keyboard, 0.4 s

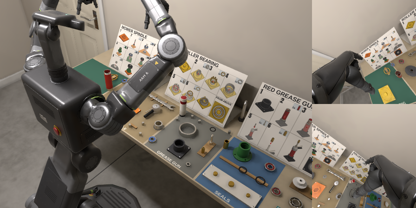R -4 515 1151, 0 100 0, 67 0 74, 72, tips 15 -12 123, 15 105 124, 6 43 74, -10 40 67, -21 39 60. L -363 565 1426, 0 100 0, -67 0 -74, 72, tips 15 12 123, 15 -105 124, 6 -43 75, -10 -40 66, -21 -39 60. Base. Camera 1054, 0 65 76, 100 0 0

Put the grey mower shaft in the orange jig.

R> d33 f21 s5 i1 e2 l2 x27 thumb 0 16 1 index 0 -18 1 L> a6 f39 s12 k2 e3 l2 x27 thumb 0 -16 1 index 0 18 1
